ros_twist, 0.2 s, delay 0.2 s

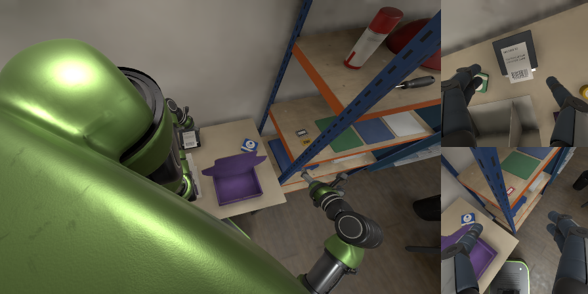R 462 -109 370, 70 6 -71, 9 -100 0, 110, tips 0 -64 146, 12 63 147, -12 63 147. L 349 529 193, 10 23 -97, 54 -83 -14, 109, tips 0 64 145, 12 -63 146, -12 -62 146. Base. Head 41 62. Camera 80 44 984, 35 31 -88, 66 -75 0

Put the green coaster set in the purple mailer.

right_twist: {linear: {x: 0.000, y: 0.002, z: 0.000}, angular: {x: 0.00, y: 0.00, z: 0.00}}
right_gripper: {position: 0.110}
right_thumb: {thumb_x: 0.000, thumb_y: 0.000, thumb_z: 0.000}
right_index: {index_x: 0.000, index_y: 0.000, index_z: 0.000}
right_middle: {middle_x: 0.000, middle_y: 0.000, middle_z: 0.000}
left_twist: {linear: {x: -0.188, y: 0.145, z: -0.104}, angular: {x: -0.04, y: 0.21, z: 0.06}}
left_gripper: {position: 0.110}
left_thumb: {thumb_x: 0.000, thumb_y: 0.000, thumb_z: 0.000}
left_index: {index_x: 0.000, index_y: 0.000, index_z: 0.000}
left_middle: {middle_x: 0.000, middle_y: 0.000, middle_z: 0.000}
cmd_vel: {linear: {x: 0.000, y: 0.000}, angular: {z: 0.00}}
head: {pan: 0.00, tilt: 0.00}
